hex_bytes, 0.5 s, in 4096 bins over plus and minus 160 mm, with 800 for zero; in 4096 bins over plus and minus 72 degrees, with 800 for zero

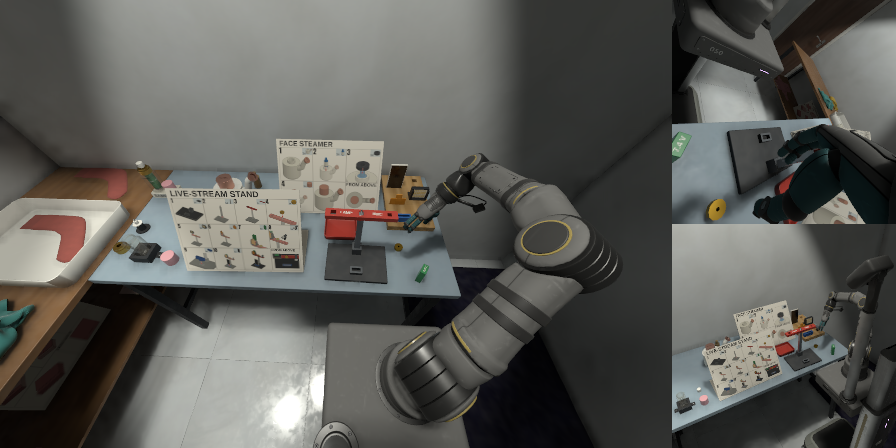R 252 545 428, -7 99 14, -90 0 -43, 53, tips 13 7 105, 20 72 106, 6 72 105. Base. Head 2 52. Camera 1543, 0 78 62, 100 0 0

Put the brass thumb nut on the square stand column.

7387F8D0B82989EA0358A800800800800800800800800800800800800800800
